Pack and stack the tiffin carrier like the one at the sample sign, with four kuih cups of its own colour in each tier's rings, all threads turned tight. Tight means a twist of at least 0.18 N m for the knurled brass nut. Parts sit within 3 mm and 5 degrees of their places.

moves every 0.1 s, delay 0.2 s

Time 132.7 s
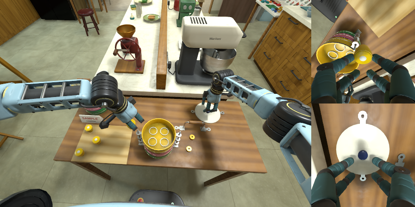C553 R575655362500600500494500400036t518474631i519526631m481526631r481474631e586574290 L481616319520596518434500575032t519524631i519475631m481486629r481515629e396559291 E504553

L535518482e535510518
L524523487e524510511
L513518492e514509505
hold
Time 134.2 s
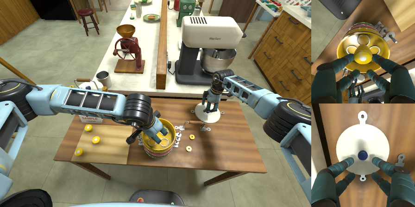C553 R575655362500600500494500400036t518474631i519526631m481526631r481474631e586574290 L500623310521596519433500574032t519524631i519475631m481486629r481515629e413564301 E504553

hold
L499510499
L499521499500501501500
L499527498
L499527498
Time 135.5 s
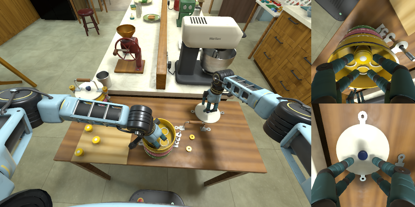C553 R575655362500600500494500400036t518474631i519526631m481526631r481474631e586574290 L500636310520596518434500575037t519527631i519473631m481484629r481517629e414570300 E504553

Lm500491501r500509501
Lt500499500m500494501
hold
hold
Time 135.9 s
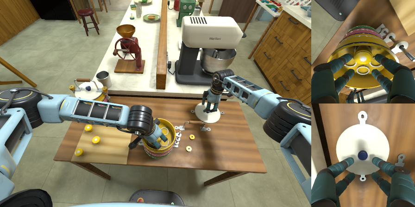C553 R575655362500600500494500400036t518474631i519526631m481526631r481474631e586574290 L500636310520596518434500575045t519531631i519469631m481473631r481528631e414570300 E504553

L499489499
L497479500
L492469504500501499500e490482500
L485466509500503499500
L472468515501508499500
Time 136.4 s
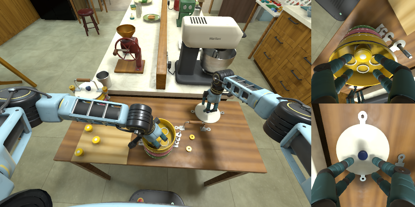C553 R575655362500600500494500400036t518474631i519526631m481526631r481474631e586574290 L500633310520596518434500575045t519530631i519469631m481470631r481529631e413569300 E504553

L460474520502512498500
L449484522503517497500
L442493521503520496500
L438503518502521496500
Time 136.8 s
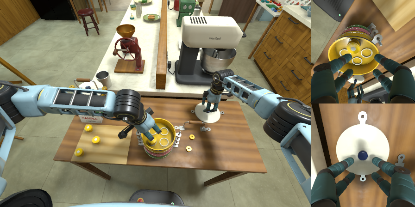C553 R575655362500600500494500400036t518474631i519526631m481526631r481474631e586574290 L492623314523596518439500579045t519530631i519469631m481470631r481529631e404562297 E504553

L436510514502522496500
L436516509502522496500
L437521504502522496500
L438525500502522495500
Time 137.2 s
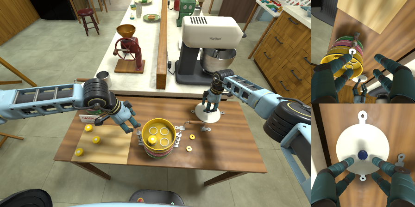C553 R575654362500600500494500400036t518474631i519526631m481526631r481474631e587574290 L473622321531594513459501591045t519530631i519469631m481470631r481529631e387559282 E504553

L440528496502522495500
L443531493502521496500
L446532490501520496500
L451532488501516497500
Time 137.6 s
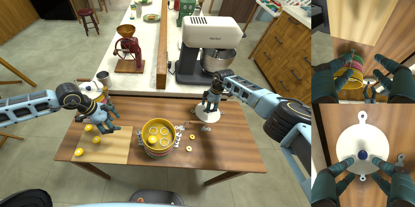C553 R575654362500600500494500400036t518474631i519526631m481526631r481474631e587574290 L455629322538592507480501598045t519530631i519469631m481470631r481529631e379558267 E504553

L458531487501512498500
L466529488501507499500
L473526489
L483518492
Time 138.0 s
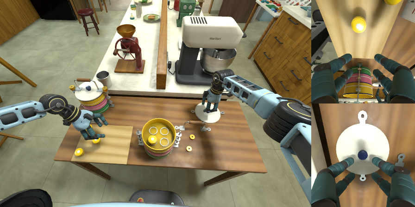C553 R575654362500600500494500400036t518474631i519526631m481526631r481474631e587574290 L436641319544590499502500600045t519530631i519469631m481470631r481529631e376558260 E504553

hold
hold
hold
hold
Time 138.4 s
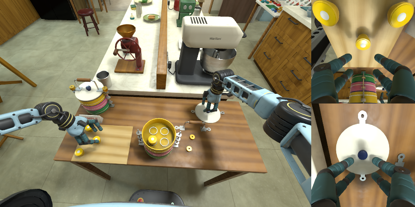C553 R575654362500600500494500400036t518474631i519526631m481526631r481474631e587574290 L430648316544590498505500600045t519530631i519469631m481470631r481529631e376558259 E504553

hold
hold
hold
L502499499
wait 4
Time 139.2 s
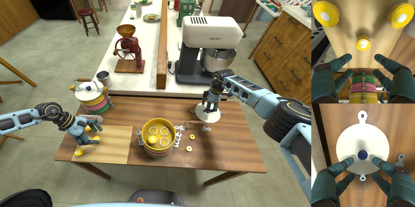C553 R575654362500600500494500400036t518474631i519526631m481526631r481474631e587574290 L429648316544590498505500600045t519530631i519469631m481470631r481529631e376558259 E504553

L501507499
L501515499
L501521499e505507513
L501521499e505506513
L500519499
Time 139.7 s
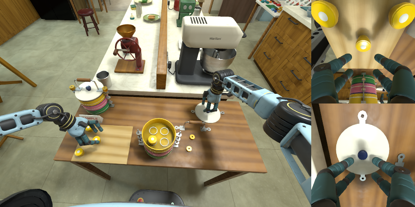C553 R575654362500600500494500400036t518474631i519526631m481526631r481474631e587574291 L430650316544590498505500600045t519530631i519469631m481470631r481529631e376559260 E504553

L500515499
L500509499
hold
hold
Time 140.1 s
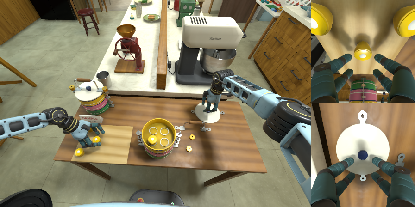C553 R575655362500600500494500400036t518474631i519526631m481526631r481474631e587574290 L430657316544590498505500600045t519530631i519469631m481470631r481529631e378561263 E504553

L501500499t500494500i500506500m500505500r500496501
Lt500490500i500511500
Lt500495500i500506500m500505500r500495500
Lt500498500m500505500r500495500
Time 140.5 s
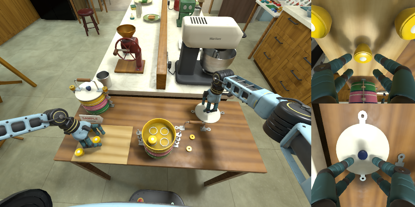C553 R575655362500600500494500400036t518474631i519526631m481526631r481474631e587574290 L429658316544590498505500600042t519529631i519470631m481471631r481529631e378561263 E504553

Lt500500499i500500499m500505500r500494500
Lt500496499i500506498m500503499r500496499
Lt500493498i500511497m500507498r500493498
hold
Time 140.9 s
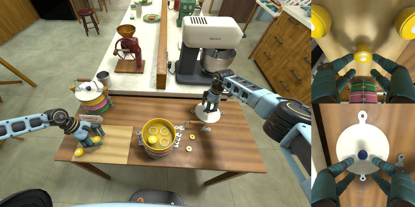C553 R575655362500600500494500400036t518474631i519526631m481526631r481474631e587574290 L430658316544590498505500600034t519525631i519474632m481477631r481523631e378561263 E504553

Lt500493499i500511498
hold
hold
hold
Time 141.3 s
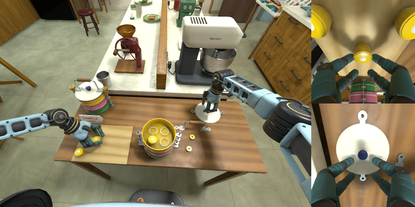C553 R575655362500600500494500400036t518474631i519526631m481526631r481474631e587574290 L430658316544590498505500600032t519524631i519475631m481483629r481517630e378561263 E504553

L502489500
L506478502500501500500
L516469508500503500500
L527466513500506500500
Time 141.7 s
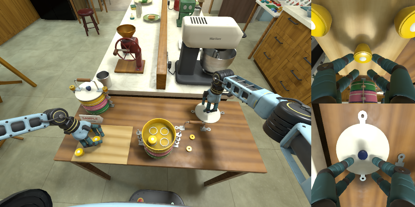C553 R575655362500600500494500400036t518474631i519526631m481526631r481474631e587574290 L430656316544590498505500600032t519524631i519475632m481484629r481516629e378561263 E504553

L539465517500511500500
L548463518500516500500
L555463517500520500500
L559463514500523500500
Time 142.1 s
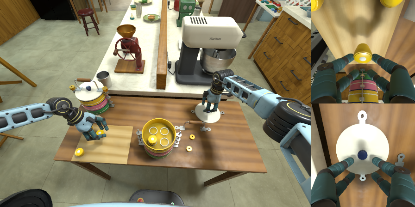C553 R575655362500600500494500400036t518474631i519526631m481526631r481474631e587575291 L439646321544590494513500599032t519524631i519475632m481484629r481516629e378560265 E504553

L562464510500524500500
L563464506500524500500e533499546
L564466502500524500500e538498546
L565467497500524500500e541495544
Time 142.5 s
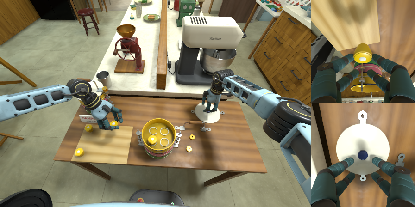C553 R575655362500600500494500400036t518474631i519526631m481526631r481474631e587574290 L455635325541590485535500594032t519524631i519475632m481484629r481516629e385561278 E504553

L566470493500524499500
L565473488500523499500
L562479484500520499500
L556487481500515499500
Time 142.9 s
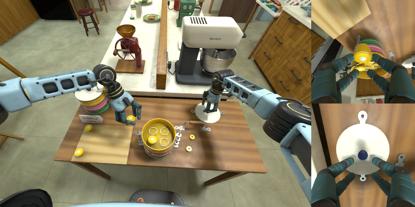C553 R575655362500600500494500400036t518474631i519526631m481526631r481474631e587575290 L479624324534590473562500579032t519524631i519475632m481484629r481516629e398560292 E504553

L545499482
L534508484500504500500
L520510489
L510506494
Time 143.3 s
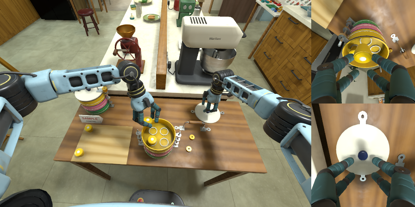C553 R575655362500600500494500400036t518474631i519526631m481526631r481474631e586574290 L496620319529590467574500567032t519524631i519475632m481484629r481516629e411560301 E504553

L503502498501500499500
hold
L499500499
hold
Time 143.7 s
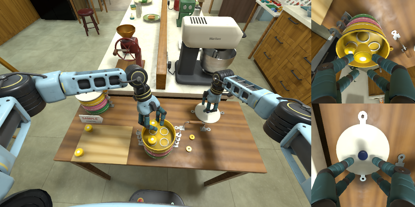C553 R575655362500600500494500400036t518474631i519526631m481526631r481474631e586574290 L500622317529590467574500567032t519524631i519475632m481484629r481516629e415561303 E504553

L499505499
L499515499
L499524499
L499528499
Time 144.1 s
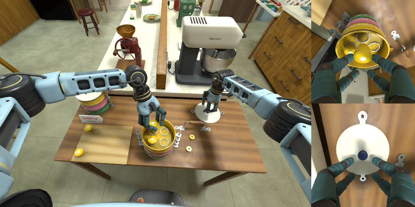C553 R575655362500600500494500400036t518474631i519526631m481526631r481474631e586574290 L500623317530590468574500567032t519524631i519475632m481484629r481516629e415562303 E504553

L499525499
L499521499
L499515499t500497499i500505499
L499509499500500501500t500501500i500501500
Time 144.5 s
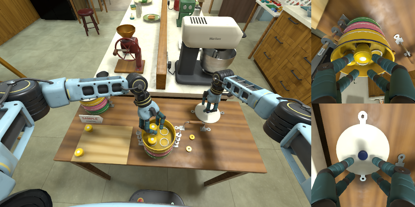C553 R575655362500600500494500400036t518474631i519526631m481526631r481474631e586574290 L500632317530590467574500567032t519524631i519475632m481484629r481516629e416565302 E504553

Lt500502500i500498500m500498500r500502500
Lt500504500i500496500m500495500r500505500
Lt500507500i500493500m500489501r500511501
Lt500505499i500495499m500489501r500511501
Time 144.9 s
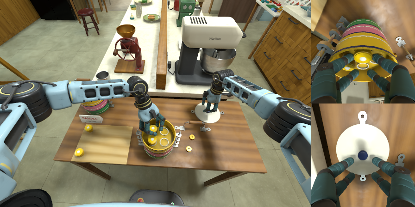C553 R575655362500600500494500400036t518474631i519526631m481526631r481474631e587574290 L500635317529590467574500567036t519526631i519474632m481483629r481517629e417567302 E504553

Lt500502499i500498499m500491501
Lm500495501r500505501
Li500501500m500497501
hold
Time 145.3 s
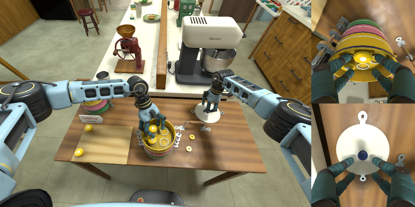C553 R575655362500600500494500400036t518474631i519526631m481526631r481474631e586574290 L500635317529590467574501567045t519530630i519469631m481472630r481528630e417567302 E504553

hold
Lt500500501r500501500
hold
L499499498
hold
L498500499
L499500499
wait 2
L499488499
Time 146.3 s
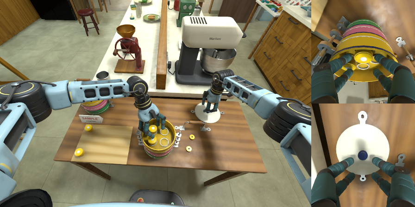C553 R575655362500600500494500400036t518474631i519526631m481526631r481474631e586574290 L500635317529590467574501567044t519530631i519470631m481470631r481530631e417567302 E504553

L496476498
L488466496
L478464494
L463466491e466480486
L449472488500501500500
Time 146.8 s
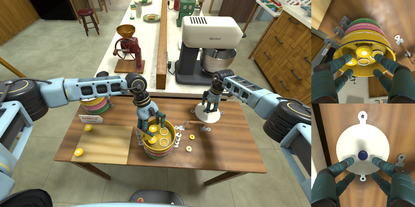C553 R575655362500600500494500400036t518474631i519526631m481526631r481474631e586574290 L498629317529590467574500567044t519530631i519470631m481470631r481530631e415564302 E504553

L439480485500502500500
L433488483500504500500
L431496483500508501500
L430502482500513501500
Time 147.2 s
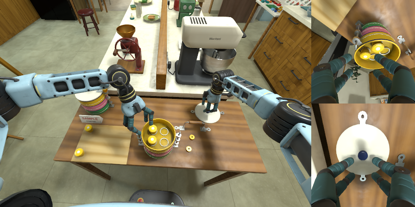C553 R575655362500600500494500400036t518474631i519526631m481526631r481474631e586575290 L484620314529590468574499567044t519530631i519470631m481470631r481530631e401559296 E504553

L430507482500517502500
L431512482501520502500
L432516482501521502500
L432520483501521502500
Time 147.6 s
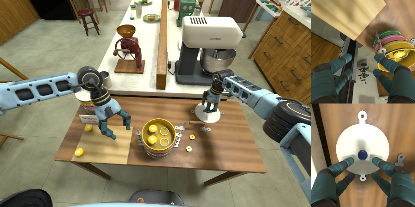C553 R575655362500600500494500400036t518474631i519526631m481526631r481474631e587575290 L462619309525591466582499558044t519530631i519470631m481470631r481530631e387557282 E504553

L433524483501521502500
L435527483502521502500
L437531484502520501500
L440534485502519501500
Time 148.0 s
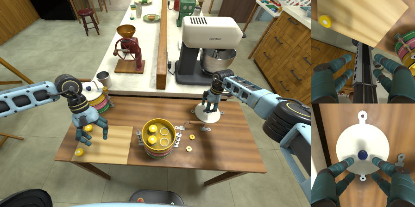C553 R575655362500600500494500400036t518474631i519526631m481526631r481474631e587575290 L440625304516592463593499537044t519530631i519470631m481470631r481530631e380556270 E504553

L446537486502515501500
L454538488501511502500
L465537491
L475534493
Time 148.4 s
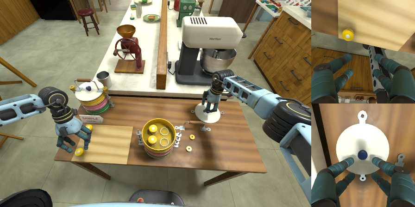C553 R575655362500600500494500400036t518474631i519526631m481526631r481474631e587575291 L420636300508592463598499517044t519530631i519470631m481470631r481530631e376556261 E504553

L486524495
L494512497501501500500
hold
hold
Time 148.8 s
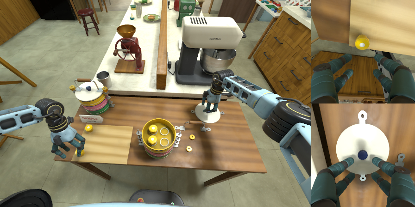C553 R575655362500600500494500400036t518474631i519526631m481526631r481474631e587575290 L410648297505592462599500512044t519530631i519470631m481470631r481530631e376558260 E504553

hold
hold
hold
hold
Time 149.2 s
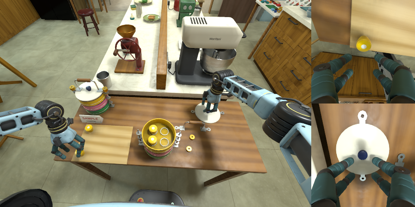C553 R575655362500600500494500400036t518474631i519526631m481526631r481474631e587575290 L409649297505593463599500512044t519530631i519470631m481470631r481530631e376558260 E504553

L502499499
hold
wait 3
L501508499
L501516499
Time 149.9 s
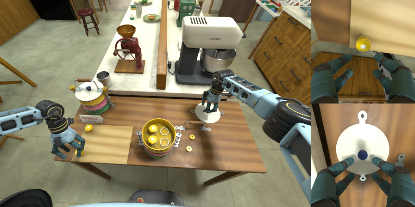C553 R575655362500600500494500400036t518474631i519526631m481526631r481474631e587575290 L410649297505593463599500512044t519530631i519470631m481470631r481530631e376558260 E504553

L501521499
L500521499
L500518499e504504511
L500515499
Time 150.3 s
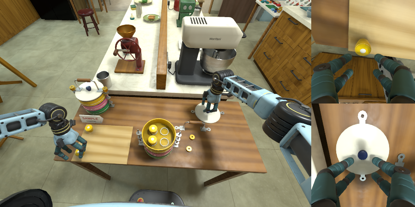C553 R575655362500600500494500400036t518474631i519526631m481526631r481474631e587575290 L410654297505593462599500512044t519530631i519470631m481470631r481530631e377559262 E504553

L501509499
hold
L501501499
Lt500494500i500506500m500505500r500494500
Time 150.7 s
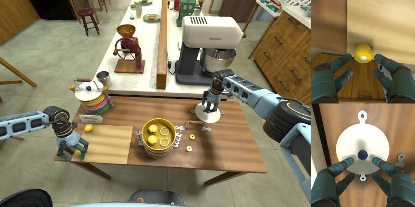C553 R575655362500600500494500400036t518474631i519526631m481526631r481474631e587574290 L410658297505593463599500512044t519530631i519470631m481470631r481530631e378560264 E504553

Li500510500r500490500
Lt500494500i500505500m500505500r500495500
Lt500494500i500505500m500505500r500495500
Lt500499500i500499500m500505500r500497500
